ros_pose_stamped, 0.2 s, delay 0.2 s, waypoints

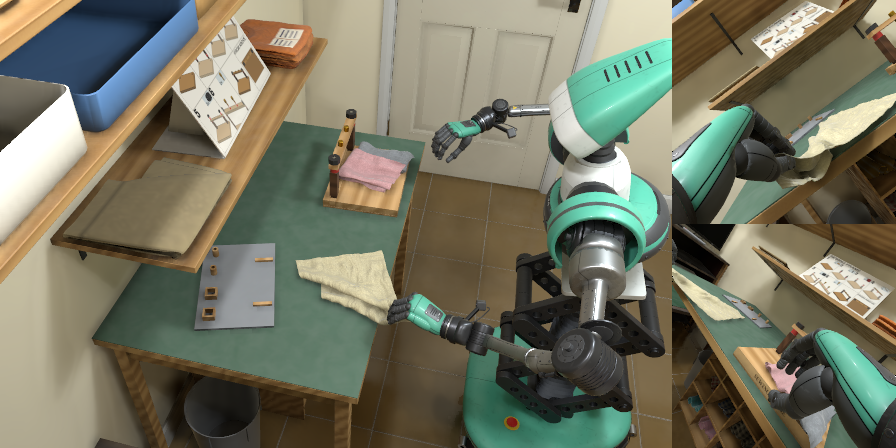R 419 -331 121, 44 39 -81, 62 53 58, 29, tips 15 25 124, 21 69 125, 4 69 125, -12 70 122, -27 71 109. L 460 257 60, 74 -19 -65, -62 18 -76, 0, tips 14 -39 125, 20 -51 126, 4 -47 126, -13 -47 122, -28 -49 109. Base. Camera 358 1285 1286, 18 -72 -67, -97 -25 0
right_pose: {position: {x: 0.4191, y: -0.3308, z: 0.1205}, orientation: {x: 0.398, y: 0.865, z: 0.279, w: 0.123}}
right_gripper: {position: 0.0294}
right_thumb: {thumb_x: 0.0151, thumb_y: 0.0246, thumb_z: 0.1243}
right_index: {index_x: 0.0210, index_y: 0.0687, index_z: 0.1253}
right_middle: {middle_x: 0.0041, middle_y: 0.0692, middle_z: 0.1253}
right_ring: {ring_x: -0.0123, ring_y: 0.0696, ring_z: 0.1217}
right_little: {little_x: -0.0275, little_y: 0.0714, little_z: 0.1089}
left_pose: {position: {x: 0.4601, y: 0.2568, z: 0.0597}, orientation: {x: -0.550, y: 0.721, z: -0.330, w: 0.260}}
left_gripper: {position: 0.0000}
left_thumb: {thumb_x: 0.0141, thumb_y: -0.0385, thumb_z: 0.1252}
left_index: {index_x: 0.0205, index_y: -0.0510, index_z: 0.1258}
left_middle: {middle_x: 0.0041, middle_y: -0.0472, middle_z: 0.1256}
left_ring: {ring_x: -0.0128, ring_y: -0.0470, ring_z: 0.1216}
left_little: {little_x: -0.0279, little_y: -0.0490, little_z: 0.1094}
base: {forward: 0.0000, left: 0.0000, turn_left: 0.000}

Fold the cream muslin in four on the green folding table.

right_pose: {position: {x: 0.4189, y: -0.3247, z: 0.1229}, orientation: {x: 0.397, y: 0.866, z: 0.277, w: 0.125}}
right_gripper: {position: 0.0301}
right_thumb: {thumb_x: 0.0150, thumb_y: 0.0241, thumb_z: 0.1243}
right_index: {index_x: 0.0210, index_y: 0.0695, index_z: 0.1258}
right_middle: {middle_x: 0.0040, middle_y: 0.0696, middle_z: 0.1252}
right_ring: {ring_x: -0.0123, ring_y: 0.0699, ring_z: 0.1217}
right_little: {little_x: -0.0274, little_y: 0.0714, little_z: 0.1089}
left_pose: {position: {x: 0.4606, y: 0.2624, z: 0.0587}, orientation: {x: -0.550, y: 0.721, z: -0.332, w: 0.258}}
left_thumb: {thumb_x: 0.0177, thumb_y: -0.0623, thumb_z: 0.1156}
left_index: {index_x: 0.0195, index_y: -0.0375, index_z: 0.1209}
left_middle: {middle_x: 0.0046, middle_y: -0.0419, middle_z: 0.1229}
left_ring: {ring_x: -0.0128, ring_y: -0.0477, ring_z: 0.1216}
base: {forward: -0.0012, left: 0.0743, turn_left: 0.000}
